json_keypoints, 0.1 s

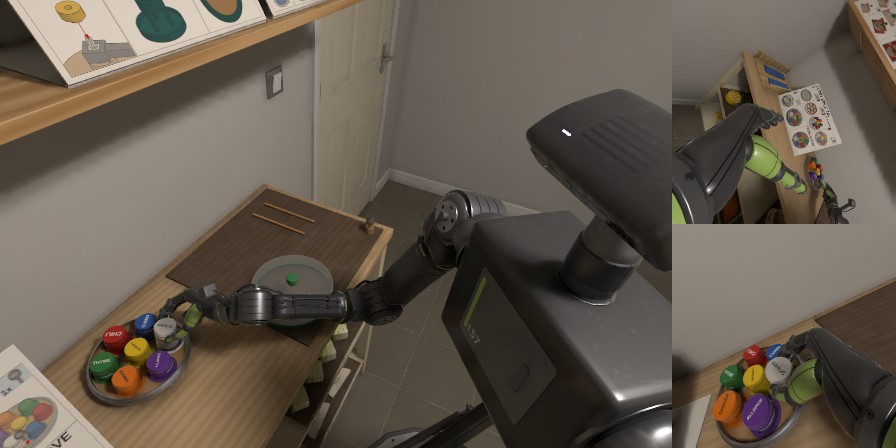R 621 -312 73, 80 21 -56, 26 -97 1, 40, tips 15 17 124, 24 72 125, 6 72 125, -10 43 56, -22 42 51. L 393 307 299, 45 -89 -9, -84 -45 30, 96, tips 15 12 123, 21 -106 124, 4 -106 125, -13 -107 122, -28 -104 102. Base. Camera 404 241 795, -19 -74 -64, -98 21 4
{"right": {"points": [525.0, -337.7, 140.2, 613.3, -283.3, 72.8, 629.1, -341.4, 73.4], "thumb": [15.0, 17.0, 124.2], "index": [23.9, 72.1, 125.1], "middle": [6.1, 72.3, 124.5], "ring": [-9.8, 42.7, 56.0], "little": [-22.2, 42.0, 50.6]}, "left": {"points": [339.5, 413.4, 310.1, 344.6, 280.4, 316.3, 441.8, 333.1, 281.3], "thumb": [15.0, 12.0, 123.1], "index": [21.1, -105.6, 124.2], "middle": [4.0, -106.2, 125.3], "ring": [-12.6, -106.9, 121.5], "little": [-28.2, -104.4, 102.2]}, "base": [0.0, 0.0, 0.000]}

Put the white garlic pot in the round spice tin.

{"right": {"points": [520.0, -339.1, 128.8, 612.2, -291.5, 64.4, 623.9, -335.1, 64.8], "thumb": [17.0, 35.1, 121.1], "index": [22.8, 62.7, 123.1], "middle": [5.9, 64.9, 122.5], "ring": [-9.9, 42.1, 55.7], "little": [-21.9, 42.1, 50.4]}, "left": {"points": [338.9, 413.2, 310.2, 344.0, 280.2, 316.4, 441.2, 332.9, 281.5]}, "base": [0.0, -0.1, 0.000]}
